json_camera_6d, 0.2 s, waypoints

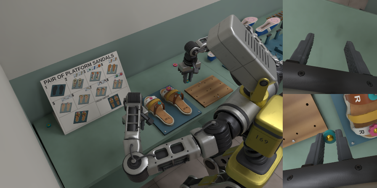R 255 -77 1418, 2 71 71, -91 30 -28, 21. L -24 173 1198, 2 72 70, -81 43 -41, 56. Base. Camera 1060, -3 -71 -70
{"right": {"position": [0.255, -0.077, 1.418], "rotation": [0.409, 0.639, -0.652, -0.912, 0.300, -0.279], "gripper": 0.021}, "left": {"position": [-0.024, 0.173, 1.198], "rotation": [0.592, 0.553, -0.587, -0.806, 0.426, -0.411], "gripper": 0.056}, "base": [0.000, 0.000, 0.000]}

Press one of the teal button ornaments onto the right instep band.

{"right": {"position": [0.224, -0.054, 1.377], "rotation": [0.502, 0.604, -0.619, -0.865, 0.364, -0.346], "gripper": 0.000}, "left": {"position": [-0.024, 0.172, 1.199], "rotation": [0.595, 0.548, -0.588, -0.803, 0.431, -0.412], "gripper": 0.056}, "base": [0.000, 0.000, 0.000]}
